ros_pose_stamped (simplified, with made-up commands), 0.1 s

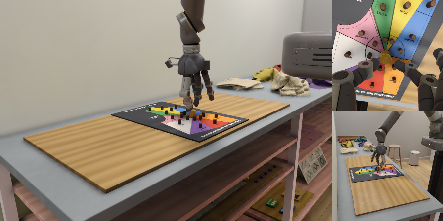R 583 -2 72, 2 -5 -100, 37 -93 6, 30, tips 0 -29 176, 30 98 174, 0 24 178, -30 99 175. Base. Camera -153 670 315, 77 -58 -26, -60 -80 -3
pose: {position: {x: 0.5835, y: -0.0018, z: 0.0722}, orientation: {x: 0.982, y: 0.188, z: 0.005, w: 0.028}}
gripper: {position: 0.0297}
thumb: {thumb_x: 0.0000, thumb_y: -0.0291, thumb_z: 0.1761}
index: {index_x: 0.0303, index_y: 0.0982, index_z: 0.1744}
middle: {middle_x: 0.0000, middle_y: 0.0239, middle_z: 0.1778}
ring: {ring_x: -0.0303, ring_y: 0.0986, ring_z: 0.1751}
base: {forward: 0.0000, left: 0.0000, turn_left: 0.000}

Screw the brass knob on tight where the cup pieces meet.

pose: {position: {x: 0.5831, y: -0.0013, z: 0.1054}, orientation: {x: 0.982, y: 0.188, z: 0.004, w: 0.028}}
gripper: {position: 0.0595}
thumb: {thumb_x: 0.0000, thumb_y: -0.0431, thumb_z: 0.1760}
index: {index_x: 0.0303, index_y: 0.1184, index_z: 0.1621}
middle: {middle_x: 0.0000, middle_y: 0.0405, middle_z: 0.1783}
ring: {ring_x: -0.0303, ring_y: 0.1149, ring_z: 0.1647}
